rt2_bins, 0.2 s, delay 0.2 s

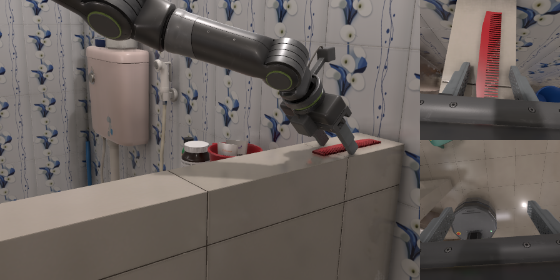R 641 -234 1099, 0 0 -100, 0 -100 0, 110. L 448 845 1016, -1 69 -72, 100 1 0, 58. Camera 1009 156 1244, -79 56 -26, 58 82 1

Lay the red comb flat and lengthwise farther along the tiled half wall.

0 128 128 128 128 128 128 0 128 128 128 128 128 128 191
